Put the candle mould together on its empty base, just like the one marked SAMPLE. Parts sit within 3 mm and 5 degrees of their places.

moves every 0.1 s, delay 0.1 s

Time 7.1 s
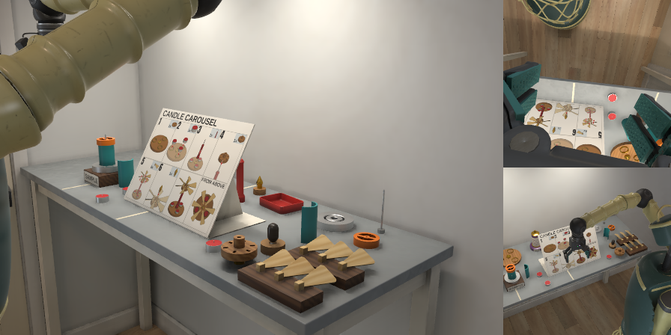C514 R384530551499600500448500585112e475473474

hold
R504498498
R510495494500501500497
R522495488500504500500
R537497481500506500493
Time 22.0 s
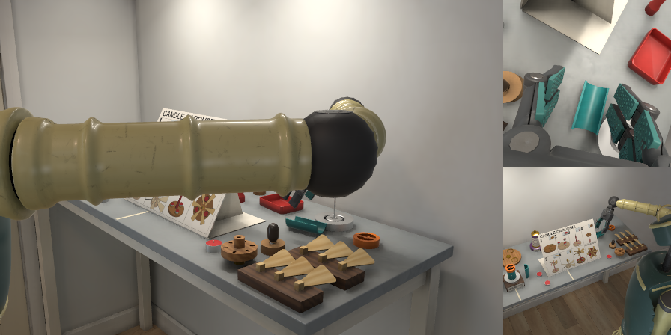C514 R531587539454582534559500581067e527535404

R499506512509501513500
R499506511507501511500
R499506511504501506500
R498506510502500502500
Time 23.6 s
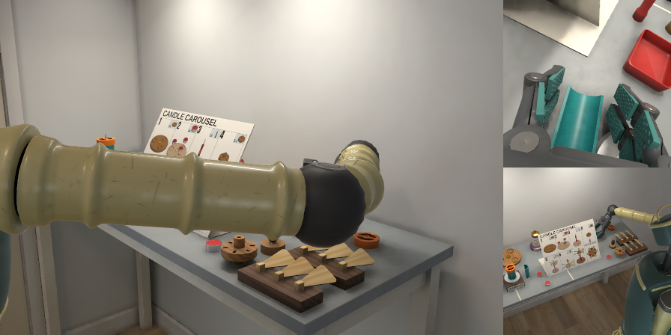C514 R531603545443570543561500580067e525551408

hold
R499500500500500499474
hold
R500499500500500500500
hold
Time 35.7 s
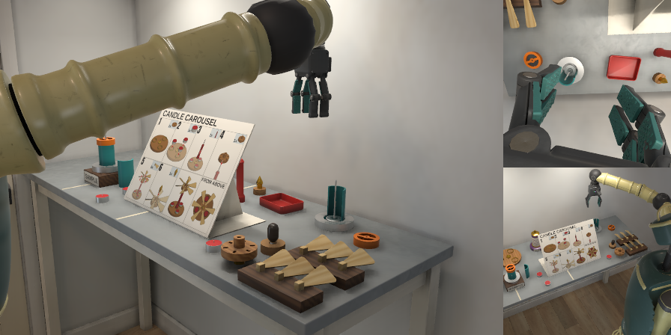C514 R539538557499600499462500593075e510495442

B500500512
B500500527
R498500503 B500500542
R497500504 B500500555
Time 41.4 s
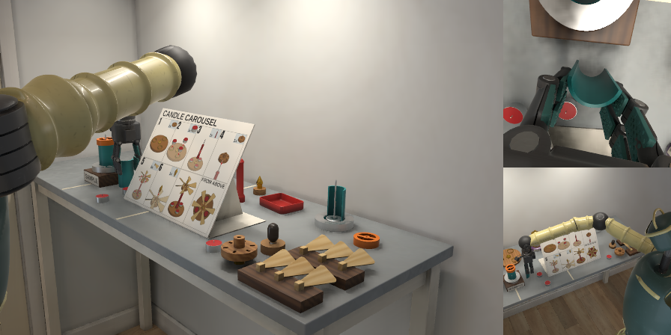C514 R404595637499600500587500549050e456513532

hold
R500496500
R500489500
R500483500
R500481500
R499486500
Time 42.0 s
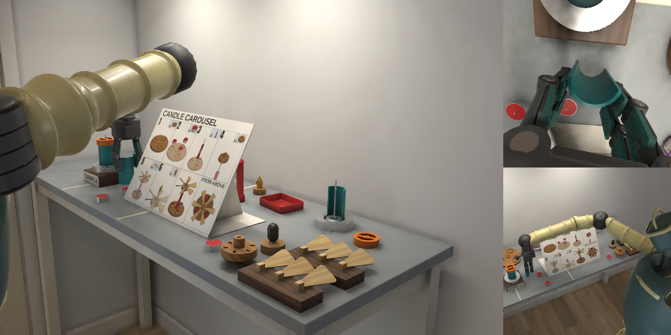C514 R404590637500600500587500549050e456510531

R499493500
hold
hold
R500491499
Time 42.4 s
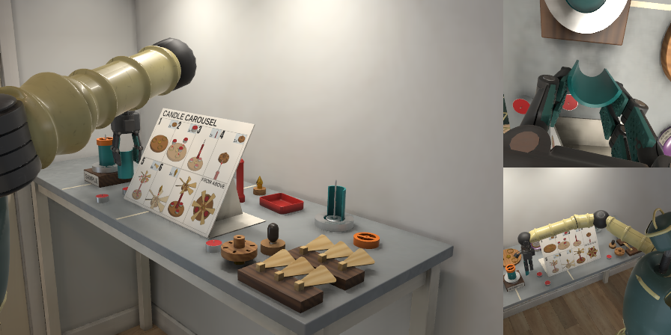C514 R404588637499600500587501549050e456509531

R500480499500501500500
R501463500500503500500
R501449500500506500500
R501439499500508500500
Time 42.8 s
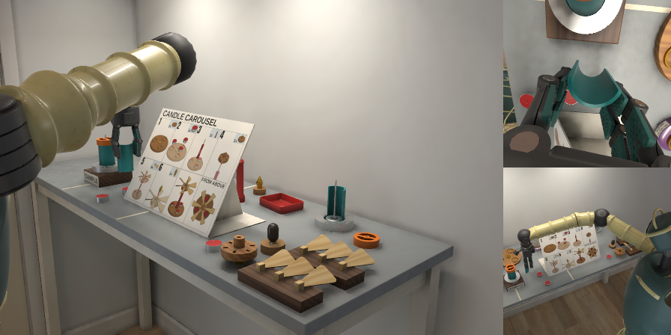C514 R404576637499600500589500547050e456502530

R503435497499508500500
R509436494499509500500
R516438490500510500500e505464486
R524442485500510500500
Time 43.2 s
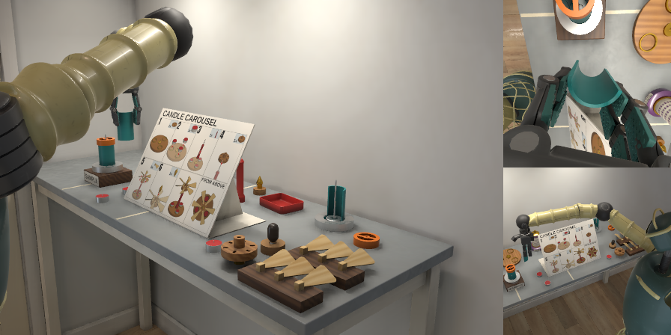C514 R407549635499600500594501535050e456488525

R531445480500510500500
R539454475499511500500
R544462472499511500500
R548470469499512500500
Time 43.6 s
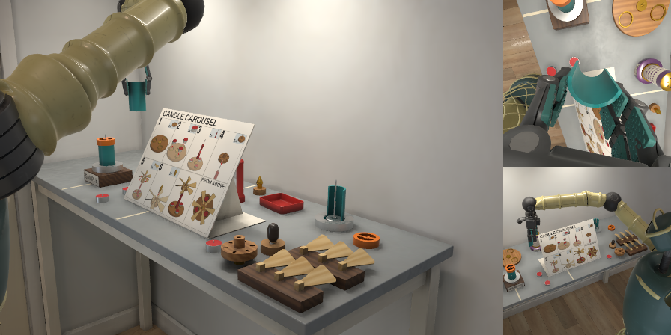C514 R423526624499600500598500518050e468475513

R552476467499512500500
R554484466499512500500
R555490465499512500500
R556495465499513500500
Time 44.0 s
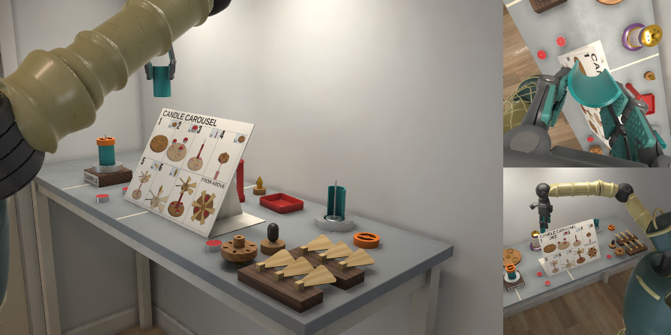C514 R445518610499600500600501500050e485469497

R556498464499513500500
R556503464499513500500
R556506465499513500500
R555510465499513500500
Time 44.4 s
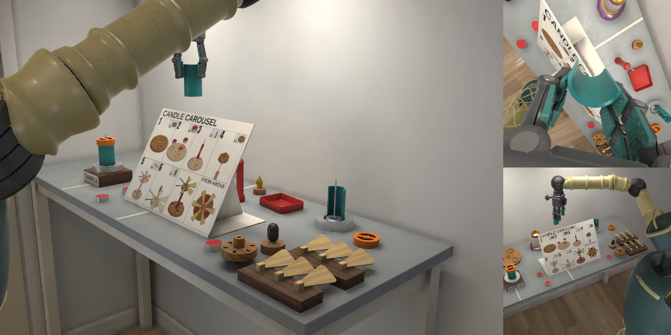C514 R466518596499600500598501483050e501468479

R554513465500512500500
R554515466500512500500
R554517466499513499500
R552520467499512499500
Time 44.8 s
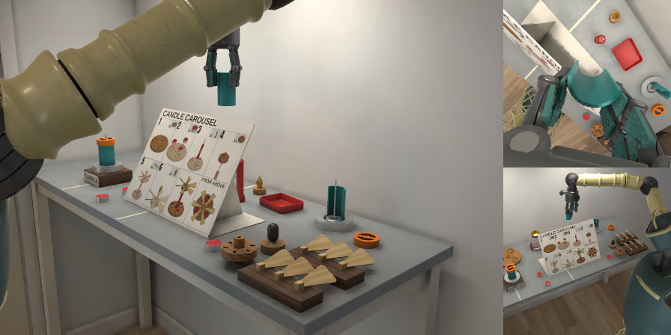C514 R490524581499600500593501464050e513471461

R551522467500512500500
R550525467500512500500
R550527468500512500500e521519466
R548531470499511499500e519520469
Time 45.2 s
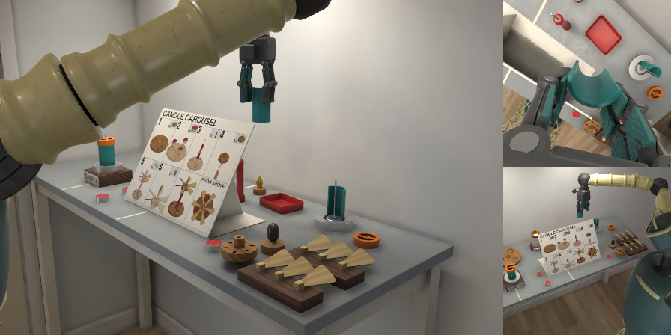C514 R514536564499600500584501446050e523477445

R546533471499510499500
R543536471500510500500
R542540472500510500500
R539545475500509499500
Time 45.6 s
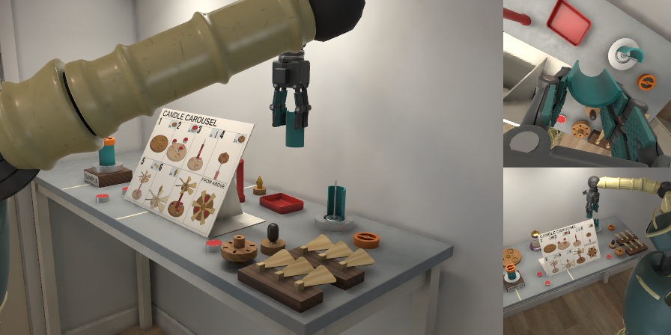C514 R531549553499600500576501435050e530486433

R535549479500508499500
R527553483500508500500
R520555487500507500500
R514549496500504499500e506522501
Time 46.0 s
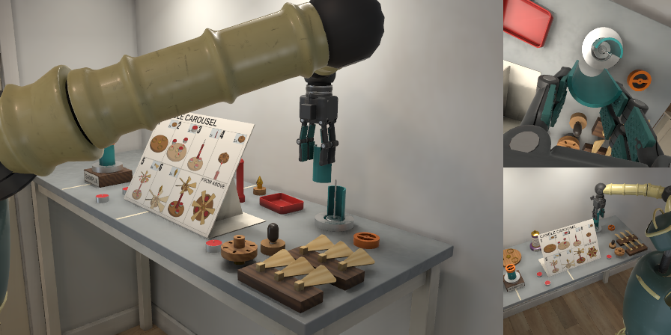C514 R546574544499600500567500426050e534495427

R510540503500502499500
R506526505
R503515504
R501506502
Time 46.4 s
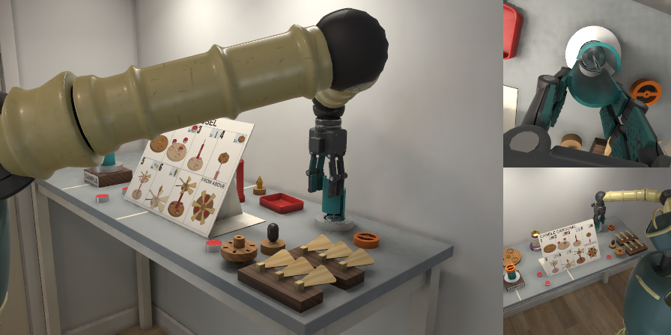C514 R549587545499600499566500424050e535501430

hold
hold
hold
R499499501
R500500501
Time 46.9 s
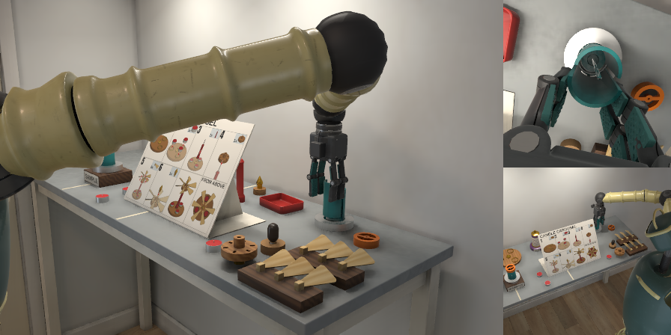C514 R549588545500600500566500425050e535501430

R501501502500501500500
R502502502501501500500
R501502502
R500503501
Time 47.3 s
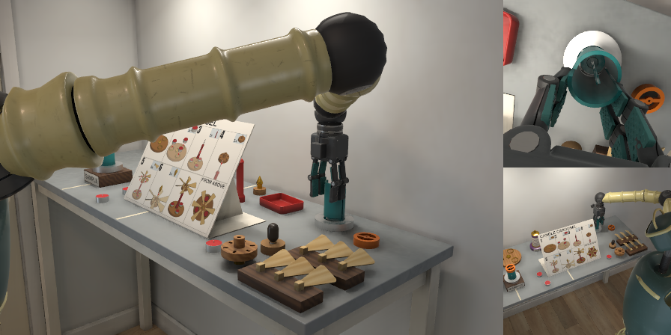C514 R550589546500600500565500424050e535502431

R499503500
R499504500
R500504500
R500505500
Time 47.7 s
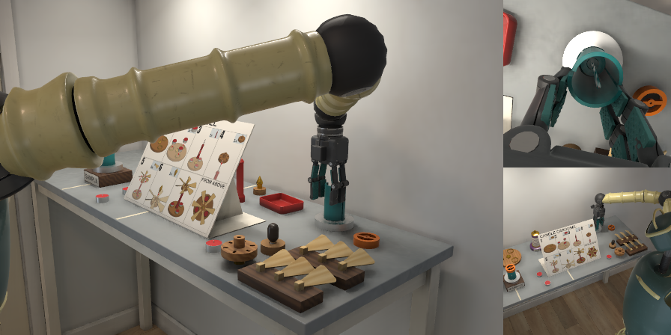C514 R550591546500600500565500424050e535502431

R499505501
R499504501
R499503500
R499502500
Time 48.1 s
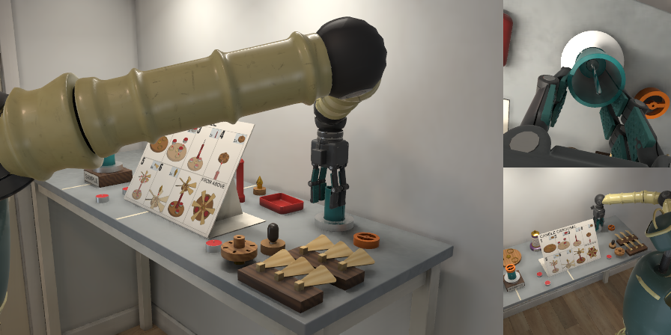C514 R550593546500600500565500424050e535503432

hold
hold
R499500501500500501524
hold
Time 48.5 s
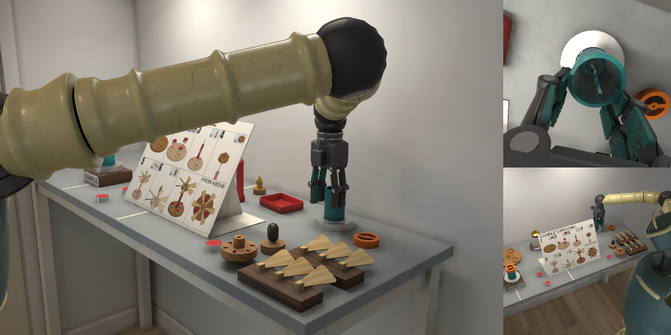C514 R550593546499600500565501424053e535503432

R499500500
hold
R499496500
R500489500
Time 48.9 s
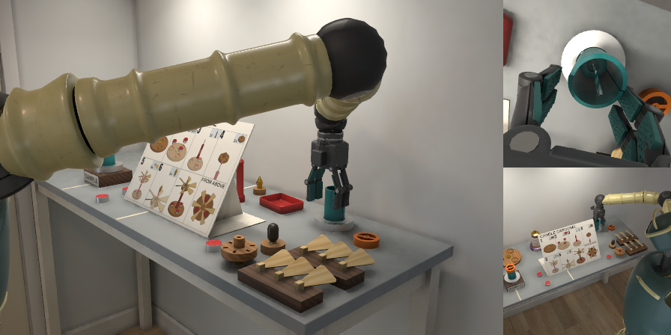C514 R550593546499600500565501424074e535503431

R501477499500501500500
R502462496500502500500
R507458488500509500504
R516466476500520500500
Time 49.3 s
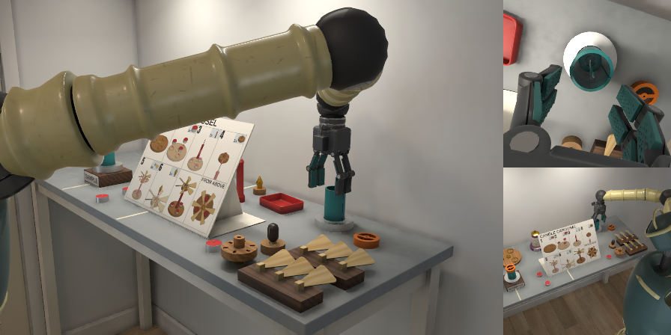C514 R552579544499600501560501420074e534498427

R523484468499528500508
R524501468499530500500
R522514470499531500500
R519520473500531500500e504511478
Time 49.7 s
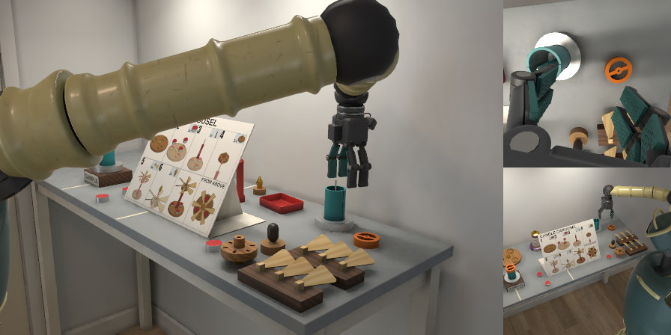C514 R562579529499600500515500401082e535498416

R518524475500530500500e504513481
R516529477499529500500
R513532482499526500505
R509531487500520499500
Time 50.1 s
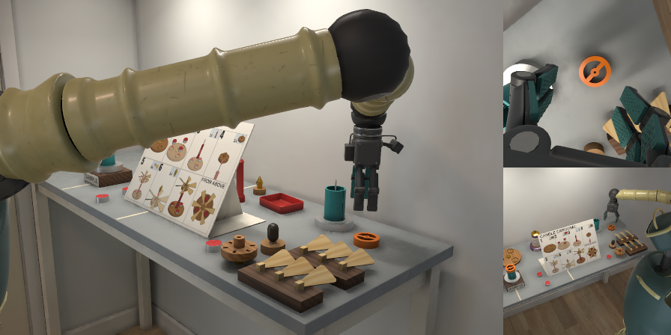C514 R568590520499600500478500403086e536503409

R505525492500513499500
R501517496500506500497
R499509499
R499503500
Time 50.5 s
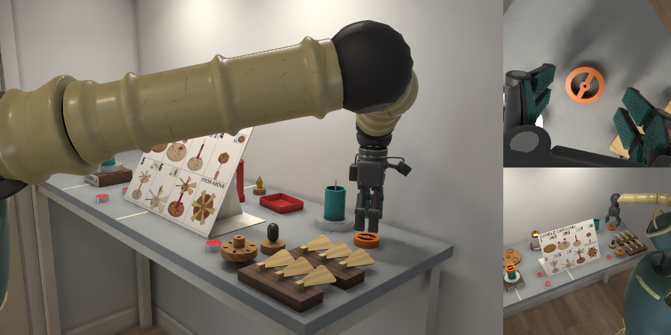C514 R570599518499600500466499406084e537506409

hold
hold
R499499501
hold
hold
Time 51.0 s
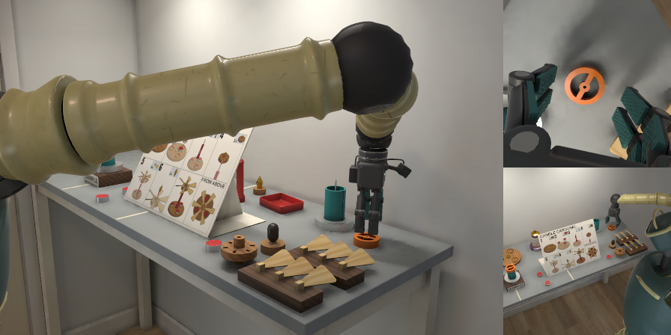C514 R570599518499600500466500406084e537506409

hold
R498506501500500499500
R497513503
R498519502
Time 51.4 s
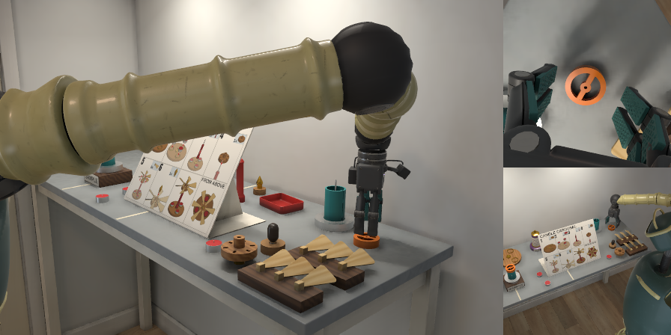C514 R569603519500600500466500406084e537506410

R499520501500500499492
R499516500
R499509500
hold
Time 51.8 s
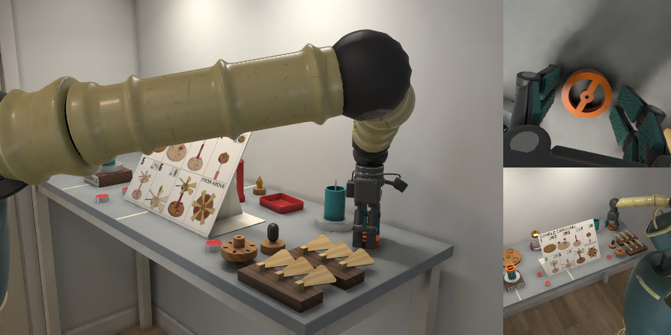C514 R569608519501600500466500406076e538508412

R499500500
R499499500500500500473
hold
hold
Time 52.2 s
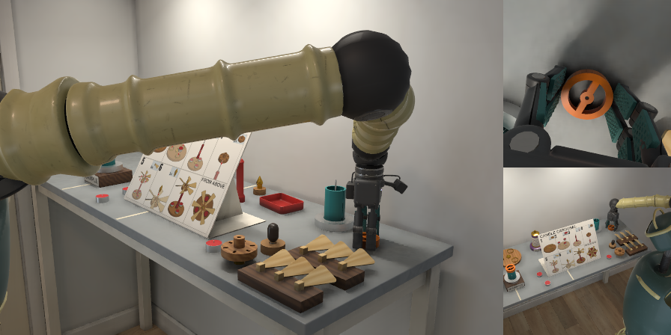C514 R569609519501600500466500406058e538508412

hold
R500498500
R500492500
R499486500
R499482501
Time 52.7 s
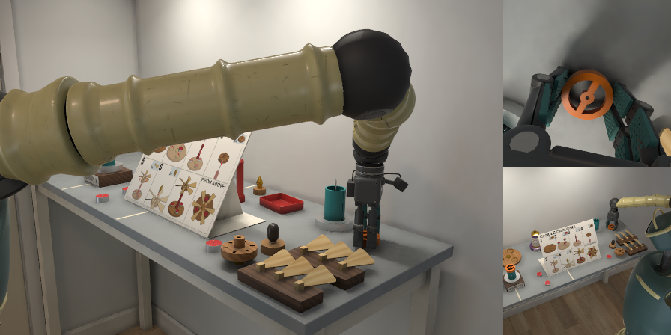C514 R569606519501600500466500406058e537507411

R499482501
R499489500
hold
hold
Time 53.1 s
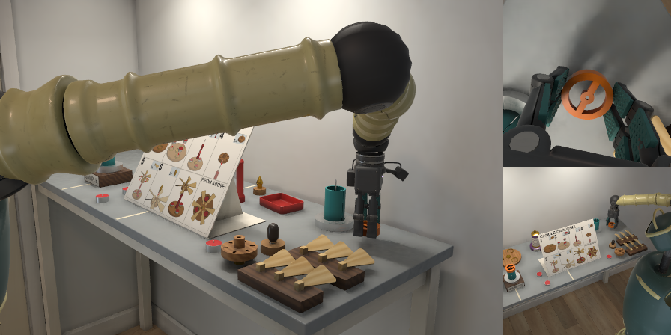C514 R569601519500600500466500406058e537506410

hold
R499491501
R498480503500502500500
R495467510500505500500
R490458518500508500500e497486509
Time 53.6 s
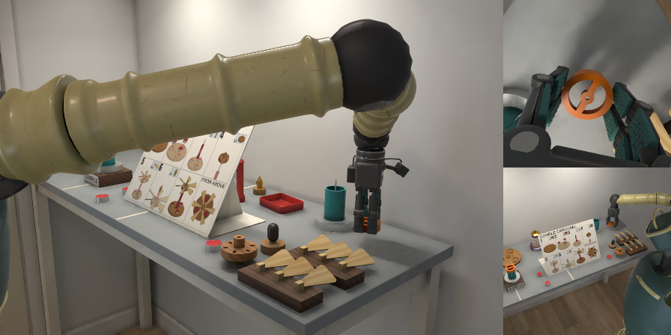C514 R569594521500600500463500407058e536503410

R486457528500511500500
R484463534500512500500
R481470542500513500500
R479478545500512500500
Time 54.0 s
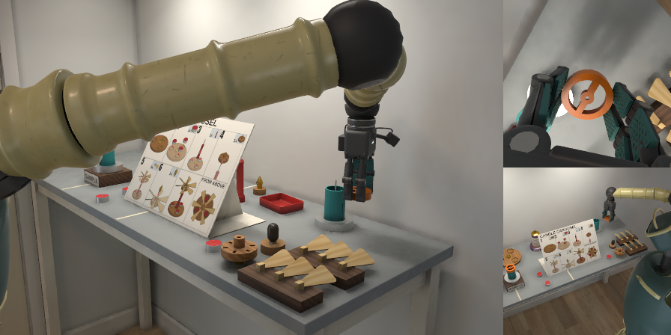C514 R564579532500600500450500414058e534495421

R480490542500510500500
R483501535500507500500
R489508522501504500500
R495510510
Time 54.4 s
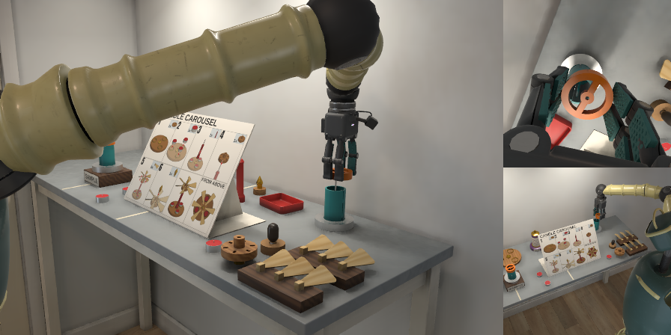C514 R556576549500600499438499421058e531493436

hold
R499501500
hold
hold
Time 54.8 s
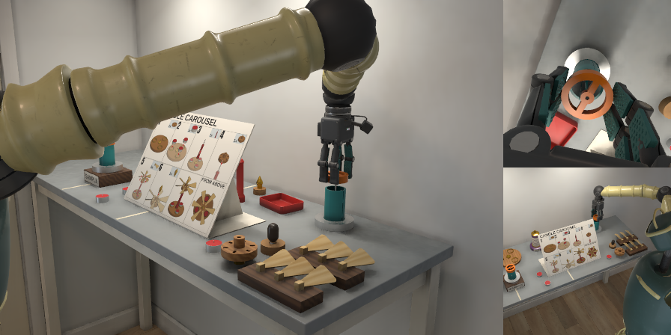C514 R556578550500600500438500422058e532493436

hold
R500501500499500500500
R500503501
R499504501
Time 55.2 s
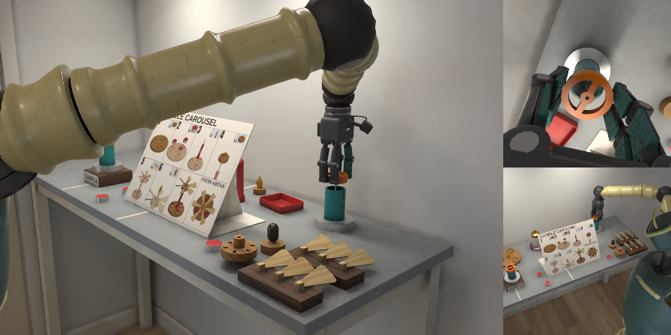C514 R556579550500600500438500422058e531493437

R499504500
R500504499500500499500
R500505500
R499505501
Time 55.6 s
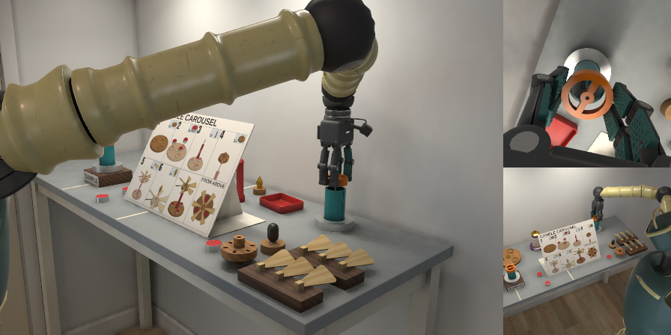C514 R556581550501600499438500422058e532494437

R499504500
R499504500
R500504500
R500504500
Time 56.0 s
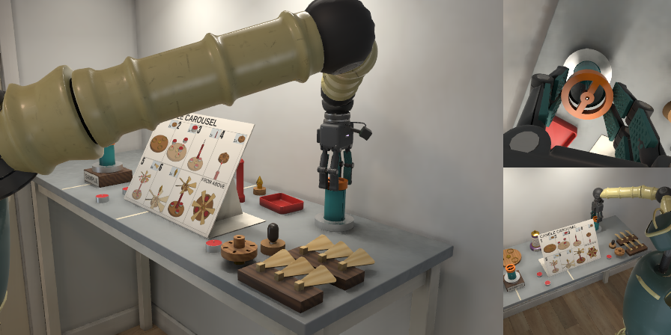C514 R556583550501600499438500422058e532495438

R499504500
R499504500
R499504500
R499504500
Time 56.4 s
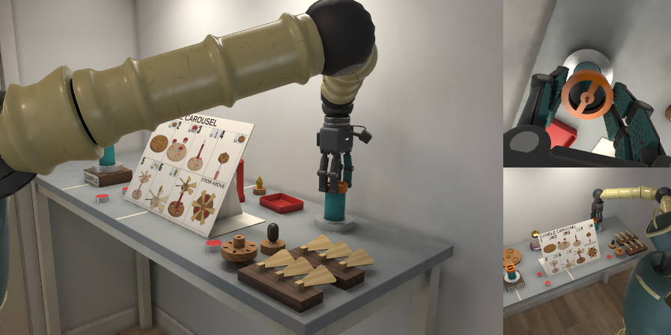C514 R556585551501600499438500422058e532496438

R499504500
hold
hold
R499501500500500500522
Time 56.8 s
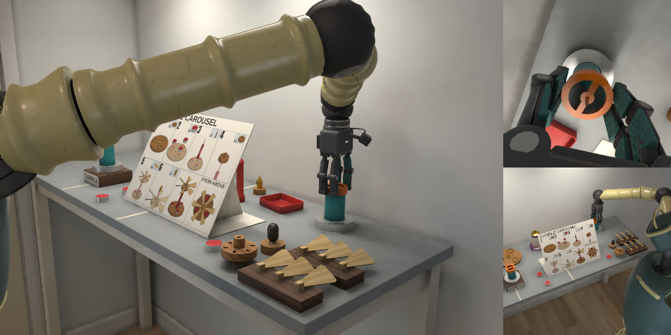C514 R556586550501600499438500422058e532496438

hold
hold
hold
hold
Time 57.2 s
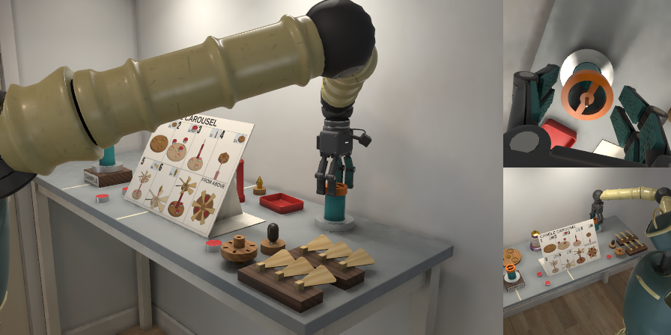C514 R556587550501600499438500422080e532496438

hold
R500495500
R500487500
R499474500
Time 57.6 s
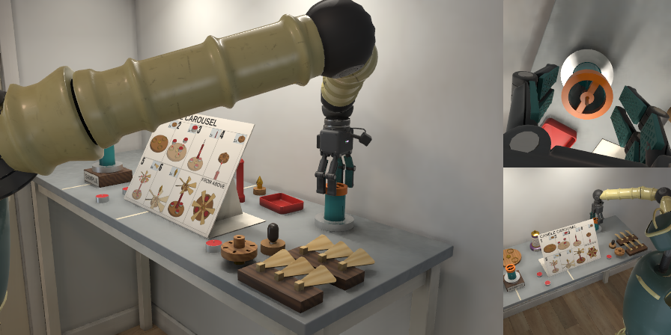C514 R556583550501600499438500422080e532495438

R499459500
R499453500
R499456500e496487496
R499466500
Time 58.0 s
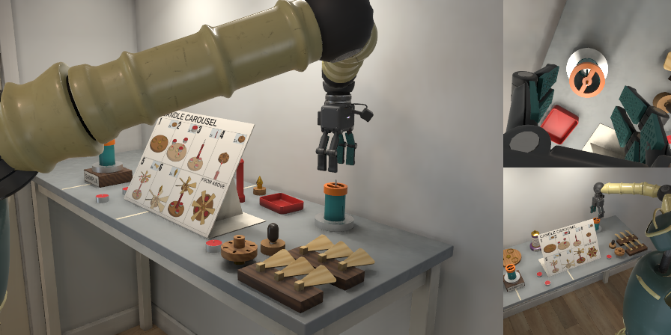C514 R556567550501600500438500421080e530489435

R500477501
R500488501
R500495500
hold
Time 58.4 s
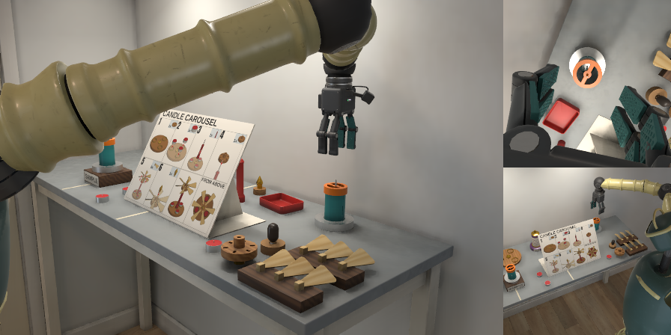C514 R556560551501600499438500421080e529487435

hold
hold
hold
hold
